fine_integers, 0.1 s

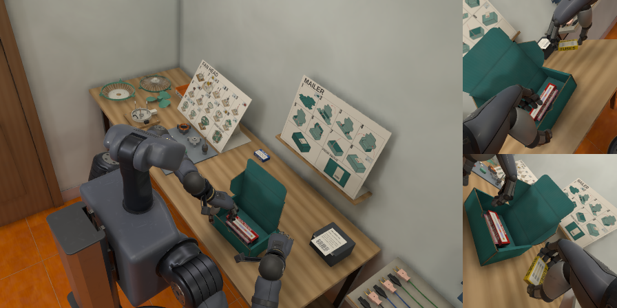R 442 -187 125, 37 6 -93, 74 59 34, 56, tips 15 12 124, 21 83 125, 4 82 126, -12 75 121, -27 78 109. L 379 30 122, 0 0 -100, -91 42 0, 52, tips 15 -13 124, 21 -80 125, 4 -81 125, -13 -81 122, -27 -83 110. Base. Camera -234 -599 1211, 53 54 -66, 77 -64 9
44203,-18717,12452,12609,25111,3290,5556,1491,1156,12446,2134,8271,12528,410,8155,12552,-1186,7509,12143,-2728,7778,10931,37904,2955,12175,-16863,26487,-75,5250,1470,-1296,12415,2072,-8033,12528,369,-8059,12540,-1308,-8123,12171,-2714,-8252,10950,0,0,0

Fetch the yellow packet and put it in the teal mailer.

43464,-15425,12192,13290,25292,2204,4023,1554,2664,12317,2052,7342,12436,411,7697,12437,-1266,7419,12138,-2738,7818,10934,39358,3460,15215,-17421,25967,-348,5071,1484,-1309,12411,2066,-7980,12528,369,-7959,12540,-1208,-8023,12171,-2716,-8253,10942,-1,0,-4
